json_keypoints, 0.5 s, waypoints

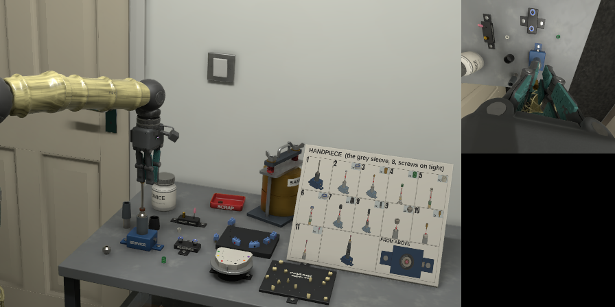R 640 -227 221, 0 0 -100, -58 -82 0, 11. Base. Camera 562 -1902 896, 17 93 -34, 99 -16 5
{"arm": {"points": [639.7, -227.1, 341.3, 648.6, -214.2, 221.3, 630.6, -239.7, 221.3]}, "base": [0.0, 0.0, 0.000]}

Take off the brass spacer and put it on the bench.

{"arm": {"points": [613.4, -291.7, 322.7, 621.3, -280.1, 202.7, 604.7, -303.6, 202.8]}, "base": [-0.1, 0.0, 0.000]}
